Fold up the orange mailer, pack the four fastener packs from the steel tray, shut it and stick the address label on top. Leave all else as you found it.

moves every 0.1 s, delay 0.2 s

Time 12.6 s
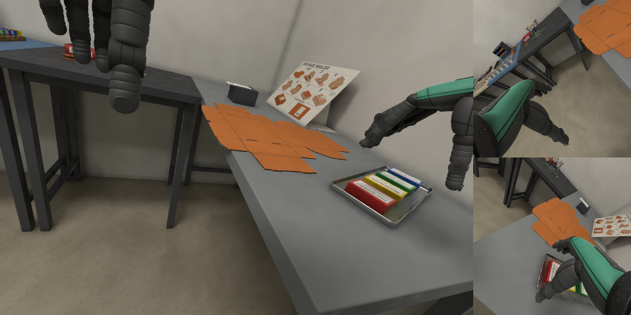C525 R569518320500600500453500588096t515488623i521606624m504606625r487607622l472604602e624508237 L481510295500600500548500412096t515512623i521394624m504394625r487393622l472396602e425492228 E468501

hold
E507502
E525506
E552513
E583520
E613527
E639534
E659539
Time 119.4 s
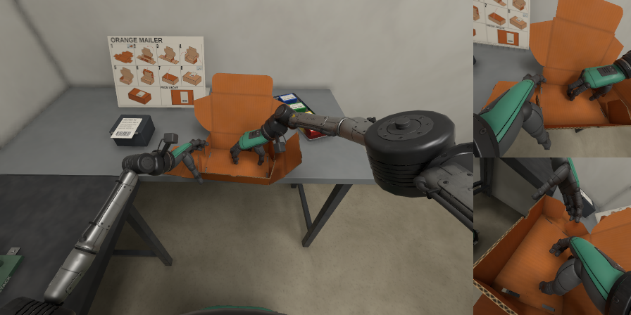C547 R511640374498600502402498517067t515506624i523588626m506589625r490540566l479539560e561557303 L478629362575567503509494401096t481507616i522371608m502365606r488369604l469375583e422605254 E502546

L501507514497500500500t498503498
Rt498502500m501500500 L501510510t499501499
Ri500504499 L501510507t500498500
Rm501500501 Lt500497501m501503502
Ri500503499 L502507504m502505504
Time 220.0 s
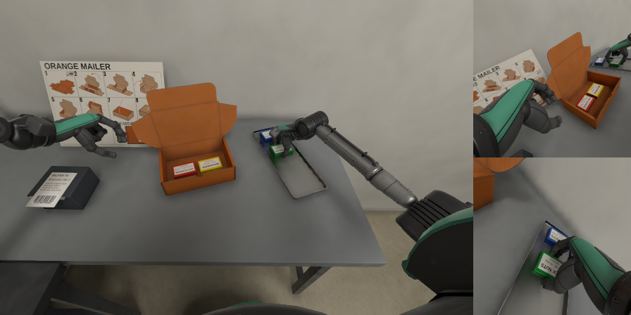C547 R545640388499600499476500597045t515516624i524576625m506576625r490540564l479539558e588587288 L424597348538592513480521404032t515477625i524430625m506429625r490460566l478461559e384570237 E484546

Rt501520496r500500497l501500498
Rr500500497l500500498
hold
R500499500r500501497l500500498
R500494500
R500487500r500501498l500501498
R500476500
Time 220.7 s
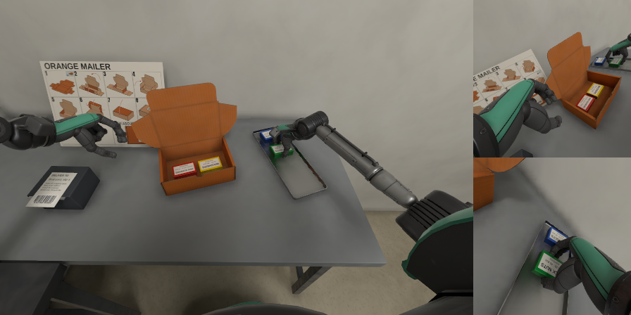C547 R545640388499600499476500597044t515516624i523575625m506576625r490540559l479540554e588587288 L424597348538592513480521404032t515477625i524430625m506429625r490460566l478461559e384570237 E484546

R500466500t500521496r500501498l500501498
R497457498500499500500
R490455496
R476466489500496500500r500502499l500501500e501493507
R461481483500494500500
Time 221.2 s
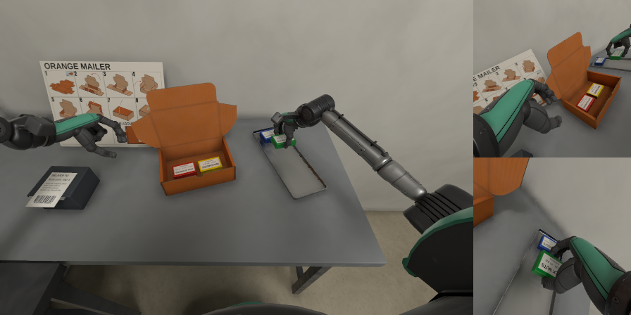C547 R544625387499600500475500597044t515516624i523575625m506576625r490541556l478541551e590584290 L424597348538592513480521404032t515477625i524430625m506429625r490460566l478461559e384570237 E484546

R451492479500493500500
R448496480500494500500
R447498481
R447499483
R447500485
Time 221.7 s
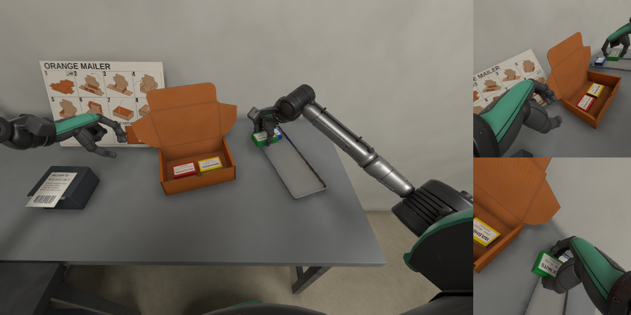C547 R523618379500600500466500594044t515516624i523575625m506576625r490543556l478542551e586585292 L424597348538592513480521404032t515477625i524430625m506429625r490460566l478461559e384570237 E484546

R447500486500501501500
R447500486
R447500486500502500500
R447499486500502500500
R447500486501502500500
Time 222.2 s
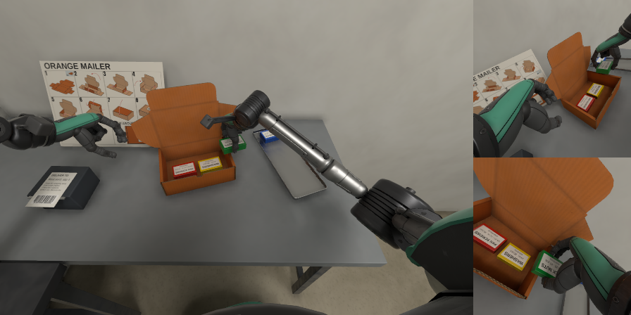C547 R496618372499600499467500594044t515516624i523575625m506576625r490543556l478542551e570589296 L424597348538592513480521404032t515477625i524430625m506429625r490460566l478461559e384570237 E484546

R447500486501502500500e461498505
R447500486500502500500e460495505
R447499487500502501500
R450500487500502501500
R468499491
